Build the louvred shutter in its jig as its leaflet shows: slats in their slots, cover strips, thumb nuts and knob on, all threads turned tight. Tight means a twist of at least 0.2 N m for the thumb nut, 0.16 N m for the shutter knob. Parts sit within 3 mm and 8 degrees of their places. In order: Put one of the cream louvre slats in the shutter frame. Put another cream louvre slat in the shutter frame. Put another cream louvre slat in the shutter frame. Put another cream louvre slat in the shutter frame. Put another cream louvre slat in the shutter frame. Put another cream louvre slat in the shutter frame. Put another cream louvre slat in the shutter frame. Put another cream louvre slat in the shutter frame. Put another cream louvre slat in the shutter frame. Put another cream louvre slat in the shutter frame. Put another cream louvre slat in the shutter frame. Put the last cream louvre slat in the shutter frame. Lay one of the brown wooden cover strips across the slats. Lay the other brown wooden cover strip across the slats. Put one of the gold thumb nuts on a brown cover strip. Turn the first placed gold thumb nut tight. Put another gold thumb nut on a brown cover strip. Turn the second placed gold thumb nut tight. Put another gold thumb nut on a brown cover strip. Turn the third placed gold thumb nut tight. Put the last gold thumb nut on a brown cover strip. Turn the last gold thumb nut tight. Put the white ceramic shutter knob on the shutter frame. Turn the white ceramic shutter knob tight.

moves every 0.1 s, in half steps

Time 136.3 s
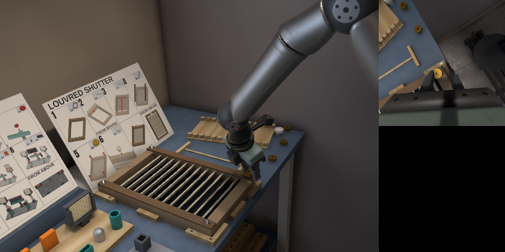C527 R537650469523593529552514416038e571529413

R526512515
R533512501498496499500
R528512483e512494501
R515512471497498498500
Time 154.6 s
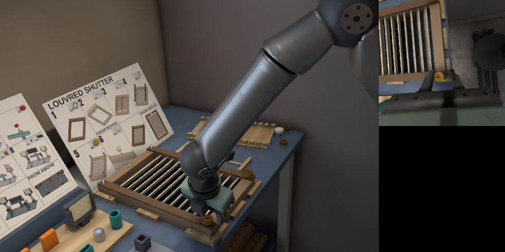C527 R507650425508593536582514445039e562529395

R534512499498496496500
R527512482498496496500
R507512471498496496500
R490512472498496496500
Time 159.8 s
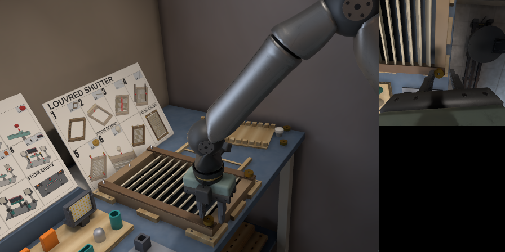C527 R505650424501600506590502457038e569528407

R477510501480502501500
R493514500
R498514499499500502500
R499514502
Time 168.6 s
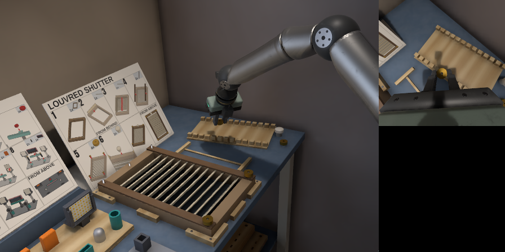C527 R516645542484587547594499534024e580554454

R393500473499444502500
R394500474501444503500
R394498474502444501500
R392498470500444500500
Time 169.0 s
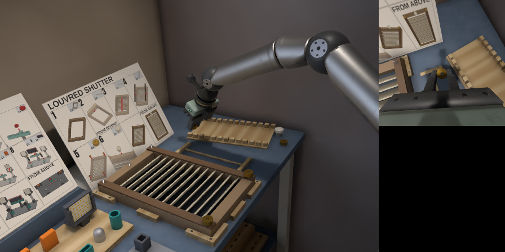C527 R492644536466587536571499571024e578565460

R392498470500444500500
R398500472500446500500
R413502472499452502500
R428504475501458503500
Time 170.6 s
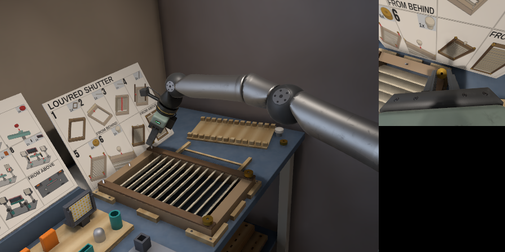C527 R459648522452587511523500597024e556593458

R498504496
R499506497
R503506499
R507504500
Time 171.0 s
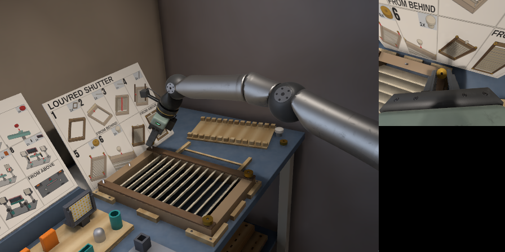C527 R459649521451587512523500597024e557592458

R506506499
R500506500
hold
hold
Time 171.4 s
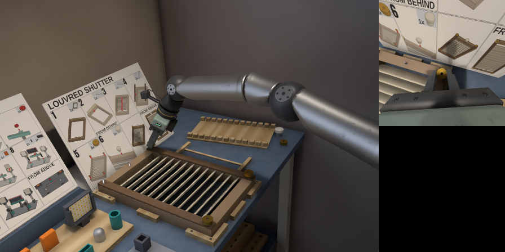C527 R459650521452587511523500597024e558592459

hold
R500506500
R500510500500502500500
R500508500500516500500
R500502500500532500500
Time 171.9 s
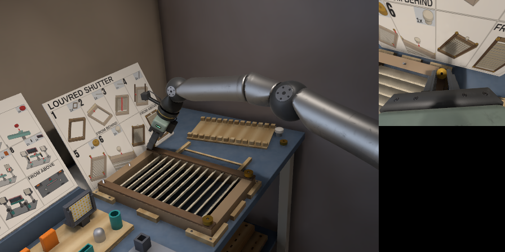C527 R459651521452587514528500596024e559591459

R500502500500538500500e505470496
R500502500500538500500
R500502500500536500500
R500502500500536500500
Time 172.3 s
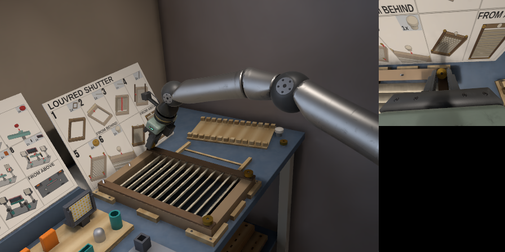C527 R459651522458587527554500584024e558584456

R500502500500538500500
R500502500500538500500
R500502500500538500500
R500502500500534500514
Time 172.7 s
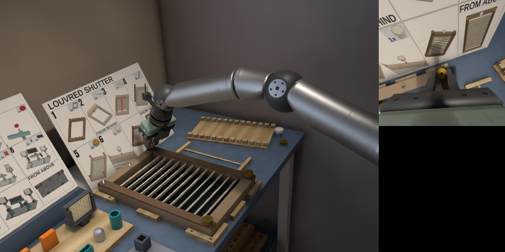C527 R459651522468587538576500565024e552582451

R500502500500520500500
R500502500500508500500
R500500500
R498498499
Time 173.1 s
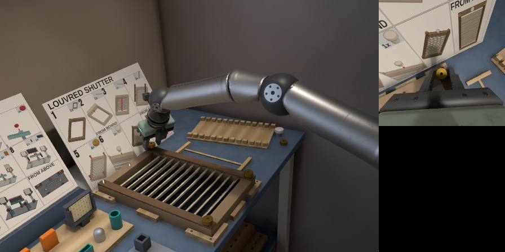C527 R459652522472587541582500557038e550583449

R500492500497496505500
R502486501493492510500
R508486506489492512500
R510486510491494513500
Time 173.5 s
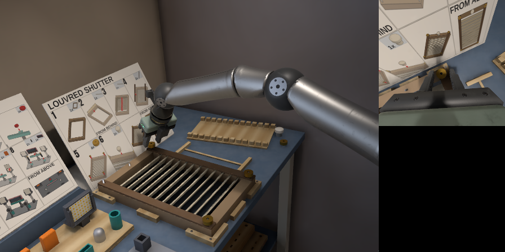C527 R460649522465587536580507560038e554581452

R515492513494496508500
R515498513
R509506508
R503508502
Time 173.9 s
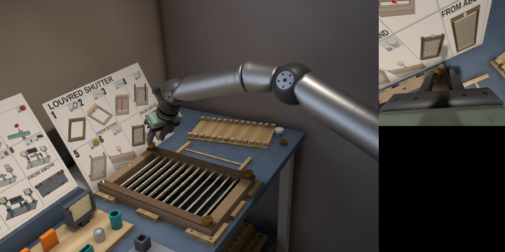C527 R463649524461586533578512561038e558579455

R497508498
R495510497
R495510497
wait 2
R487512498500496500500
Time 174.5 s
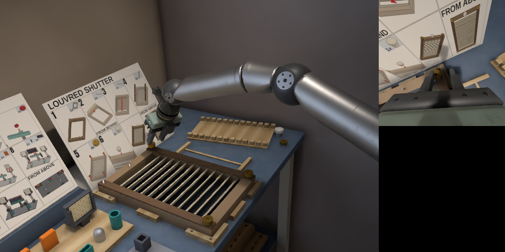C527 R463649524461586533578512561038e558579455

R477512501500494500500
R481512514499492497500
R492514526499492497500
R509514526500492500500
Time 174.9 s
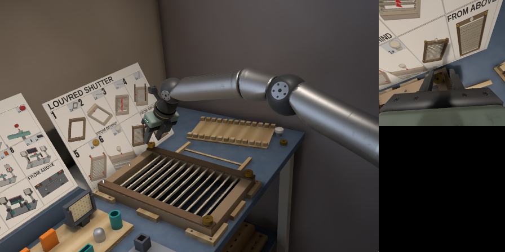C527 R459649527459586531575512565038e555587455

R523512516501492498500
R529512500502494497500
R523512484499494497500
R508514474499494497500
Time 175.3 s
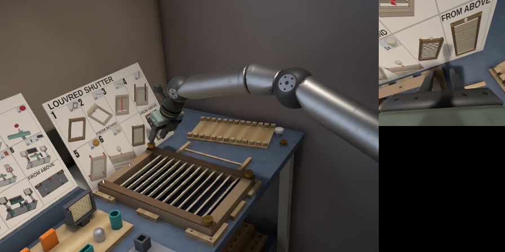C527 R464649527457585529571513569038e561582458

R490512472
R476514481
R468514500
R476514518
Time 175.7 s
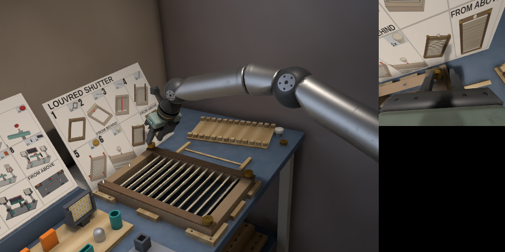C527 R460649524457586528570512570038e558584456

R491514528
R512514525
R525512517
R530512501
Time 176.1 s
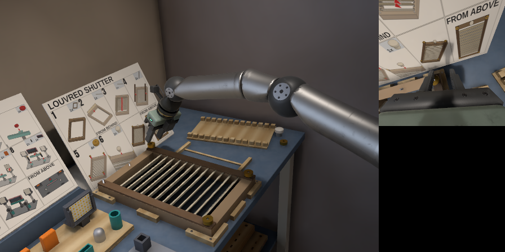C527 R461649529456585528570513570039e558587457

R524512482
R508512474
R490514472
R475514483
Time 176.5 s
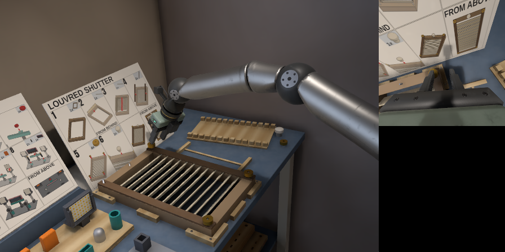C527 R463649525457585529570512570038e561580457

R468514498
R474514516
R491514528
R511514527
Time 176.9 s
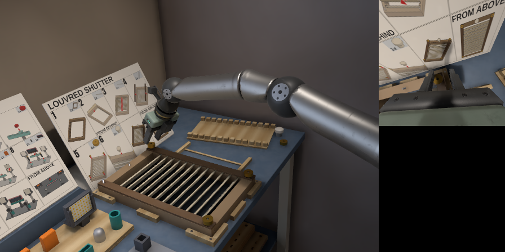C527 R459649527457586528570512570038e555589456

R525514517
R530512501
R526512484
R509512472
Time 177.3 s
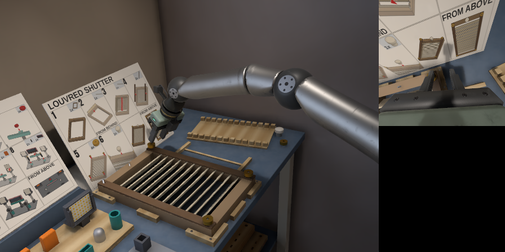C527 R464649527456585528570513570038e561582458

R490514472e498492496
R475514483499500497500
R468514500
R474514516
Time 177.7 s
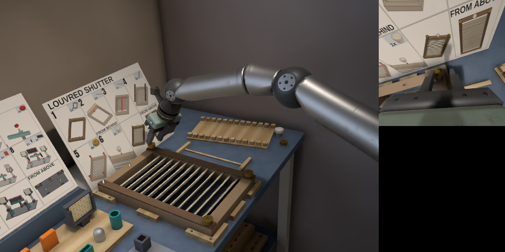C527 R460649525457586528570512570038e558584457

R491514528
R512514525
R525514517
R530512501
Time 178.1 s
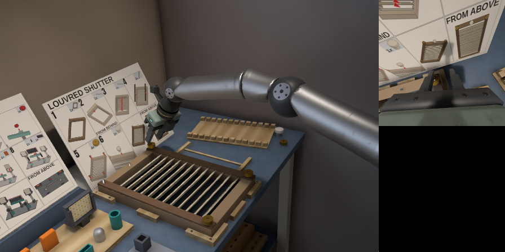C527 R461649529456585528570513570039e558587457

R524512482
R509512472
R490514472
R475514483
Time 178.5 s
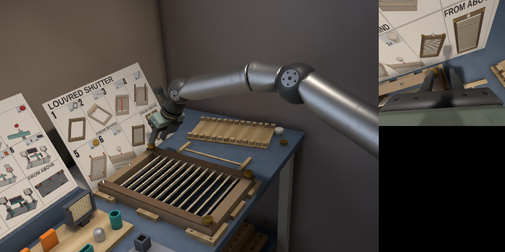C527 R463649525457585529571512570038e561580458

R470514499
R477514516
R492514526
R510514521
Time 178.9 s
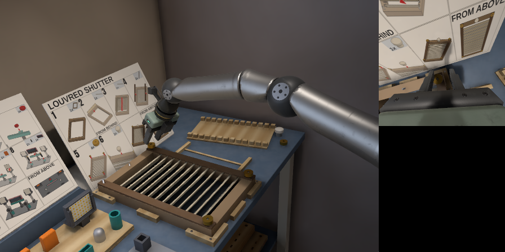C527 R459649527457586528570512570038e556588456

R523514513
R522512507
hold
hold
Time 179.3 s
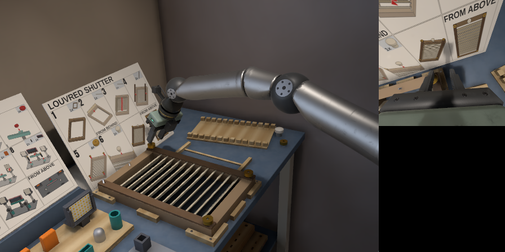C527 R462650528456585528570513570039e559586457

hold
R513512495
R520512485
R511514476
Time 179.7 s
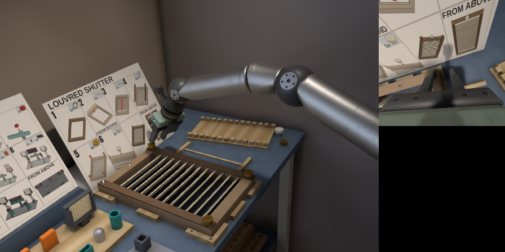C527 R464649526456585529571513570038e561582458

R491514474
R477514484
R468514498
R474514516
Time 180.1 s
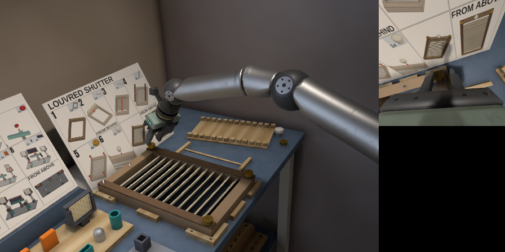C527 R460649525457586528570512570038e558584456

R492514526
R512514525
R525514517
R529512500
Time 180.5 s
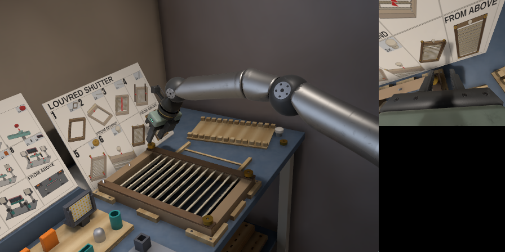C527 R462650529456585528570513570039e557587457

R526512484
R509514472
R492514473
R475514483
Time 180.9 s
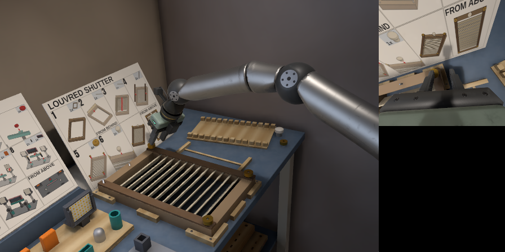C527 R463650525457585529571512570038e561580457

R468514498
R474514516
R491514528
R512514525
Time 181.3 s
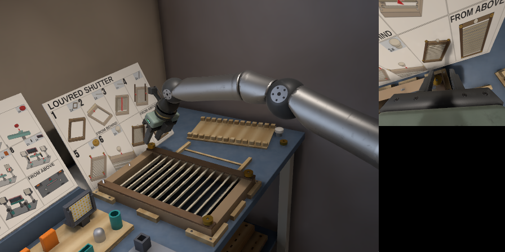C527 R459650527457586528570513570039e555589456

R525512517
R530512501e532472517
R524512482
R509512472
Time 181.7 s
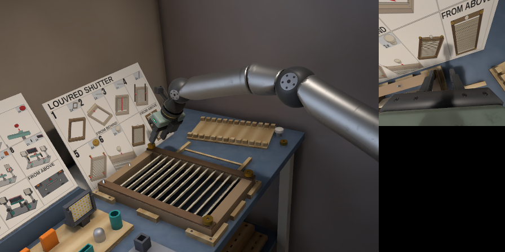C527 R464650527456585529571513570038e561583458

R490512472
R476514481
R469514496
R474514514
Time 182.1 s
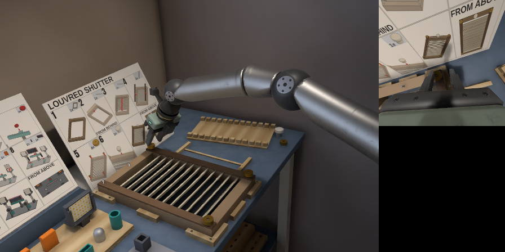C527 R460650525457586529570512570038e559584457

R489512527
R509512526
R523512520501498498500
R519504511505488496500
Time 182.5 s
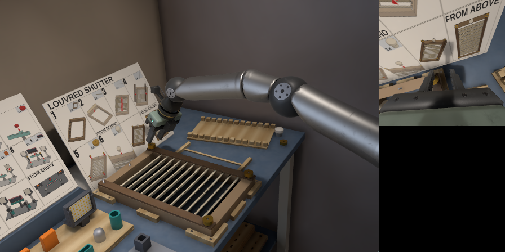C527 R462650528456586527568513572039e558588457

R507498500507476493500
R499496494509470494500
R495496489508468496500
R492498483506468495500
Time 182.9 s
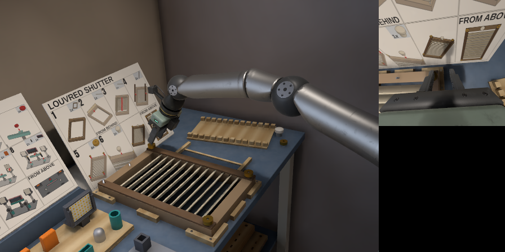C527 R462649527454586522551506586038e559589459

R490500476506468495500
R487500472507468497500
R490500476507470497500
R495506487504482498500
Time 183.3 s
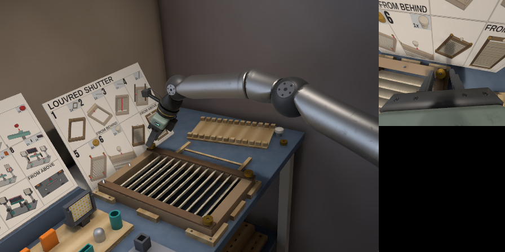C527 R459649522452587515530500595038e559589459

R497512493
R500516500
R500516500
hold
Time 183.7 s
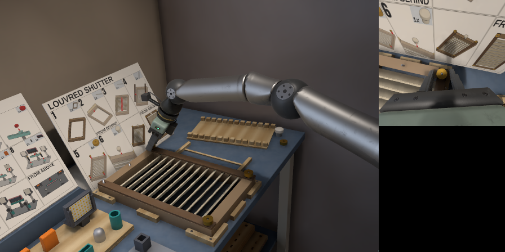C527 R459652521452587515529500596038e559591459

hold
R502500501500500500462
hold
R500500500
hold
R500500500500502500500
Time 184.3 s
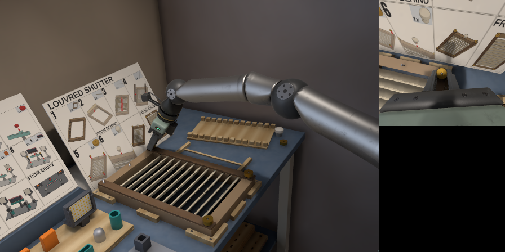C527 R459652521452587515529500596024e559590459

R500500500500516500500
R500500500500532500500
R500500500500538500500
R500500500500538500500
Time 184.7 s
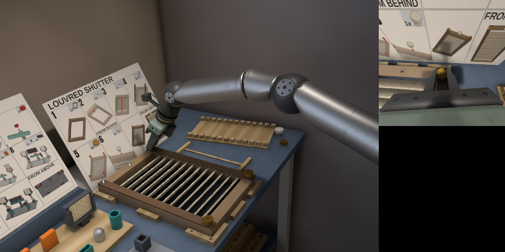C527 R459652521456587523547500588024e558586457

R500500500500538500500
R500500500501536498500
R500500500500524500500
R500500500500510500500
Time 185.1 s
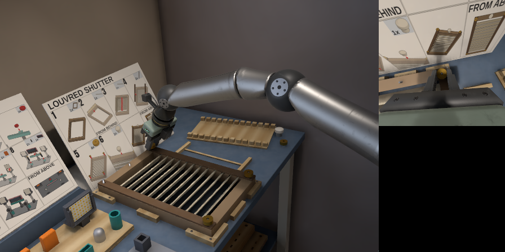C527 R459652522463587533566500575024e555582453

hold
hold
R500500500500514500500e494504498
R500500500500524500500
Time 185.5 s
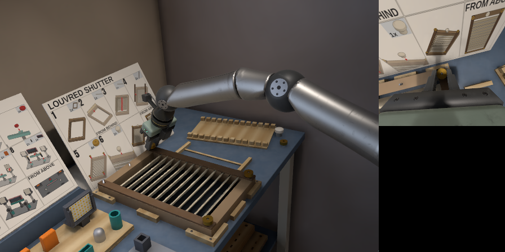C527 R459652522465587535570500571024e554583453

R500500500500526500500
R500500500500526500500
R500500500500518500500
hold
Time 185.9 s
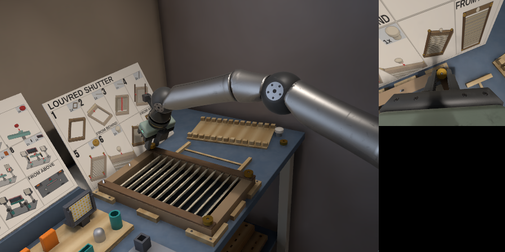C527 R459652522469587540579499562024e551583450

hold
R500500500500504500514
hold
hold
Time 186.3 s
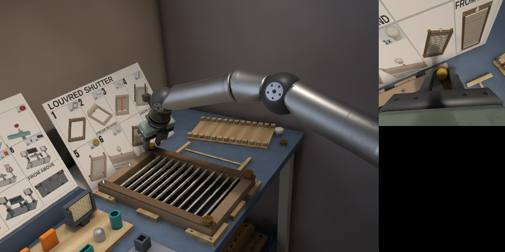C527 R459652522470587540579499561038e551583450

hold
R500496500
R503476499
R512456501500496500500
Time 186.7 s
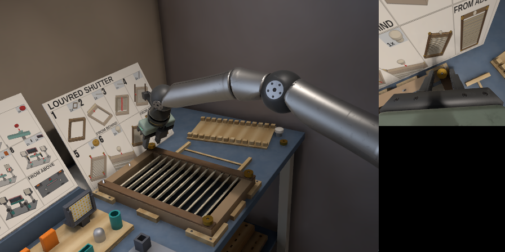C527 R460649521470587540579499561038e551581450

R545460504500492500500
R579476508500488500500
R596488507500486500500
R602498506499486502500
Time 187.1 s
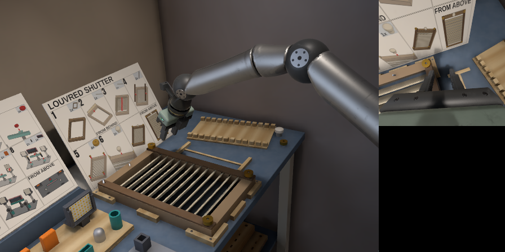C527 R477644523466586538573499568038e566565453

R604504508499488502500
R604504508500488500500
R602502506500486500500
R604502508500486500500
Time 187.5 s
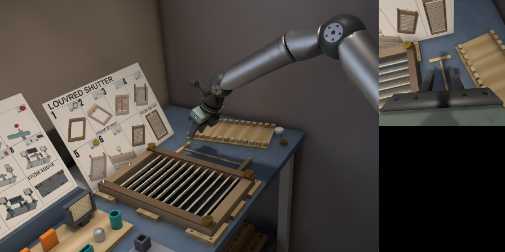C527 R500645524462586534566499575038e585554456

R604504508500488500500
R601504508498488499500e596488515
R601502508500486500500
R605504509499486502500
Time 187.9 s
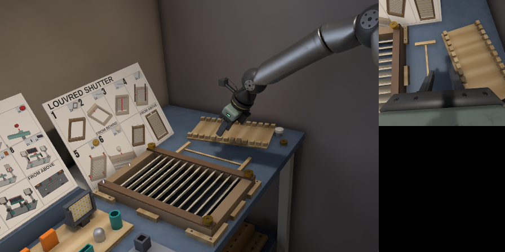C527 R523645526458586531558499581038e605550458

R604502508499488502500
R604504508500488500500
R601502508500486500500
R601502508499486502500
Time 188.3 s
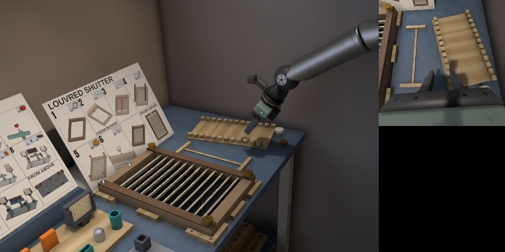C527 R546646527455585527550499587038e628551458

R604504508499488502500
R602506506500488500500
R590514506500490500500e585534492
R576526506500492500500
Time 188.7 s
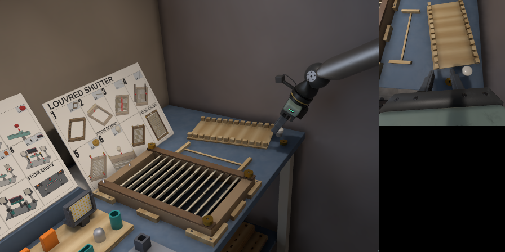C527 R567648529453585523543499590038e648557456

R557534505
R538534504
R521522502
hold
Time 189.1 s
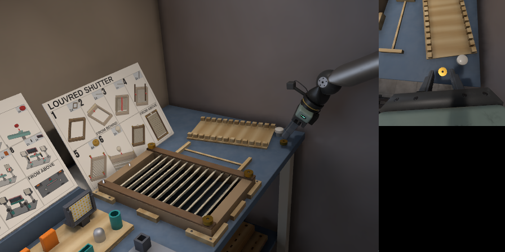C527 R574654529452585522542499591038e655562456

hold
hold
R495512504499498502500
R490524508
